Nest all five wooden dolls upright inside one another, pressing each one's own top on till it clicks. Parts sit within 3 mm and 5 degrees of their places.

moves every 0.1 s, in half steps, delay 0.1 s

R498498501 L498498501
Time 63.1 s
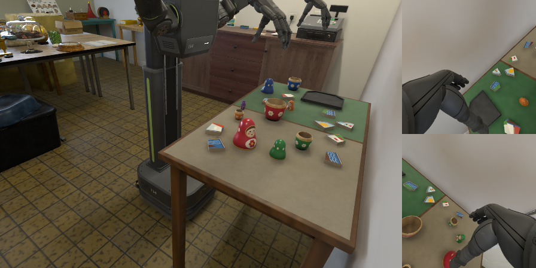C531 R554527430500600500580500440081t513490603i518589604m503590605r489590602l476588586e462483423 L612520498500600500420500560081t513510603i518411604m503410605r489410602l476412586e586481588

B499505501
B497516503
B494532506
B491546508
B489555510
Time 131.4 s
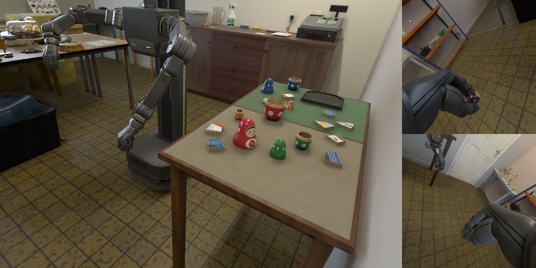C531 R314590557500600500519500402000t512536604i518543605m503542605r490542603l477544592e317531652 L424650465500600500589500545015t513476605i520448606m506448606r492466551l482466546e484543486

R503440500e498440497 L500440500e497442500
R503446500e498442497 L501444502e497448500
R503456500e498446494 L501458502e498460501
Re498462494 L501472502e498476501
hold
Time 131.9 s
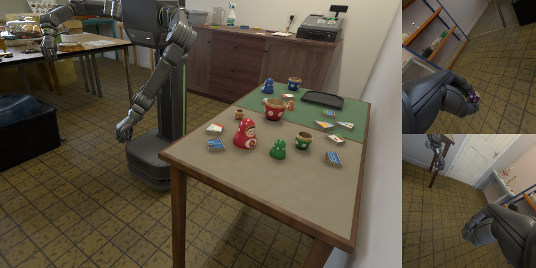C531 R314580557500600500519500402000t512536604i518543605m503542605r490542603l477544592e317520652 L424640465500600500589500545015t513476605i520448606m506448606r492466551l482466546e484533486

hold
R501496502
hold
R501496502
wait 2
R488486504500508500500t501498500i500502501m500504501r499505501l499504501 L494490502500498500500
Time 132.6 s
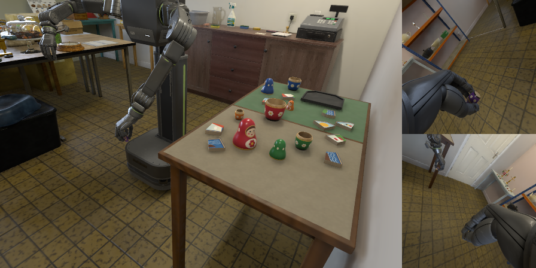C531 R314579557500600500519500402000t512536604i518543605m503542605r490542603l477544592e317520652 L424639465500600500589500545015t513476605i520448606m506448606r492466551l482466546e484533486

R471472508500518500500t500483502i501517503m500514502r499518502l497515502 L486480505
R450454513500532500500t500470501i502529501m500529501r499526501l499528500 L470462509500496500500
R437442518500540500500t500470500i500528499m500530499r500527499l501527498 L456444511500496500500
R426434520500546500500i499520497r501517498 L442424514500494500500
R423430520500548500500i498509498r501510498l502508498 L429408518500494500500
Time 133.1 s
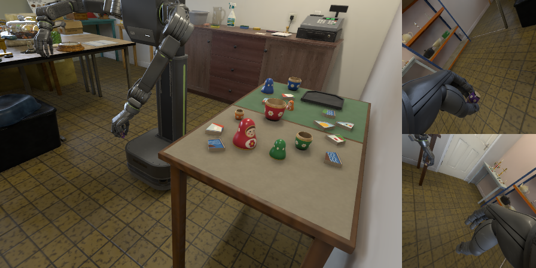C531 R305571559500600500500500400054t512506605i519572606m503572605r489572603l476573592e318520655 L418632466500600500588500548015t513476605i520448606m506448606r492466551l482466546e480526485

R422430521498550501500i499503499l501504499 L419396520500492500500
R422430521498550501500 L413388522500492500500
R422430521498550501500 L408384523500492500500e452422504
R423430520500550500500 L408384523500492500500e450424508
R429436518501544502500 L408384523500490500500e454434511
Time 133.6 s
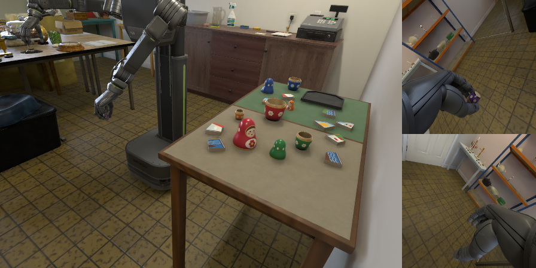C531 R289558563500600500467500405060t512502605i518575605m503576605r489576602l477577591e319519656 L401611470500600500585500552015t513476605i520448606m506448606r492466551l482466546e472512485

R442444514501538502500 L407384524500490500500e459444512
R461460510501526502500 L407382524500490500500e464458511
R477476506 L408382526502492499500e470472509
L408382526503492500500e470486506
L410382524503492500500e466490507
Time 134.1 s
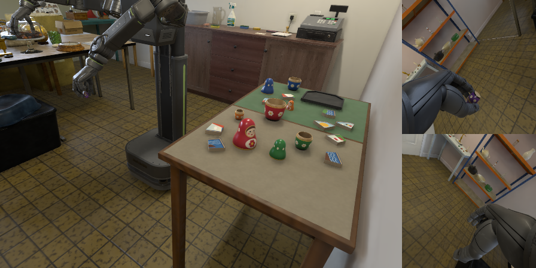C531 R280551565500600500451500413060t512502605i518575605m503576605r489576602l477577591e318517655 L382588474500600500582500558015t513476605i520448606m506448606r492466551l482466546e465504487

L411382523501492502500e456482511
L411384523500492500500e442470519
L417392521500492500500e438462524
L426404520500492500500e438462526
L438420516
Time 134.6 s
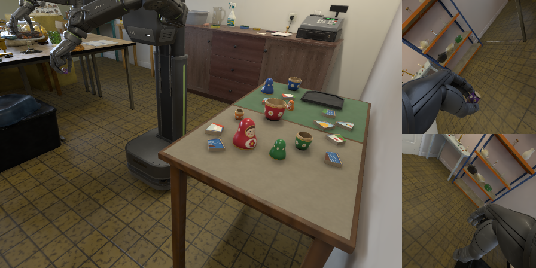C531 R280551565500600500451500413060t512502605i518575605m503576605r489576602l477577591e318517655 L365567478501600500578499562015t513476605i520448606m506448606r492466551l482466546e455498490

L452436512500494503500
L470456509
hold
hold
L500496500
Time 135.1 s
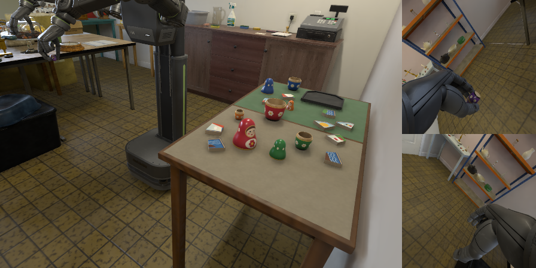C531 R280551565500600500451500413060t512502605i518575605m503576605r489576602l477577591e318517655 L358558480500600500577500564015t513476605i520448606m506448606r492466551l482466546e450495493

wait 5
L506498501
hold
L506498501
hold
hold
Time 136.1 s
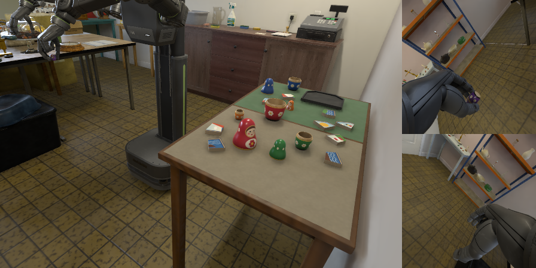C531 R280551565500600500451500413060t512502605i518575605m503576605r489576602l477577591e318517655 L358558480500600500577500564015t513476605i520448606m506448606r492466551l482466546e451495493

B500500501
B501501504
B503502511
B505503519
B507504526
B509505533
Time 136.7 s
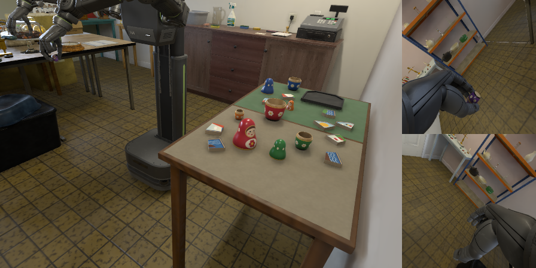C531 R282551555500600500455500410060t512502605i518575605m503576605r489576602l477577591e316516647 L364558474500600500574500568015t513476605i520448606m506448606r492466551l482466546e456495491

B511506540
B512507546
B514508552
B515509558
B517510564
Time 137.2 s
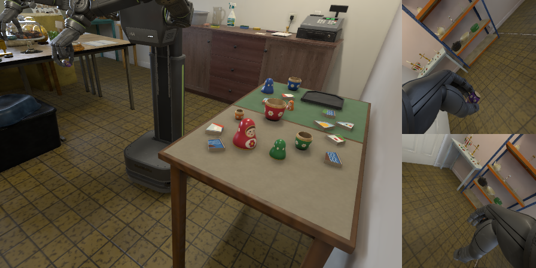C531 R293551522500600500471500404060t512502605i518575605m503576605r489576602l477577591e310516618 L387558455500600500561500579015t513476605i520448606m506448606r492466551l482466546e475495488

B518511569
B520512574
B520513578
B521514581
B522514583
